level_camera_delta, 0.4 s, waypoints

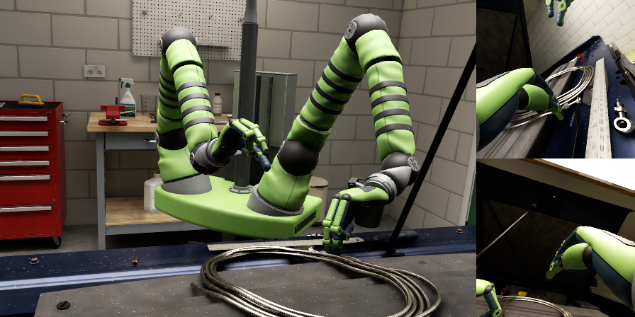R 58 185 825, 51 23 -83, -8 -95 -31, 4, tips 17 27 146, 15 59 144, 6 34 82. L 199 348 775, -33 83 -44, 66 54 52, 2, tips 17 -28 146, 16 -57 143, 6 -34 82. Camera 368, 1 22 97, 100 -5 0

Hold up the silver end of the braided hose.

R501501500500500500499t499496498i500500500m500500500 L498503498500501501504t498504500i499499501m500500499
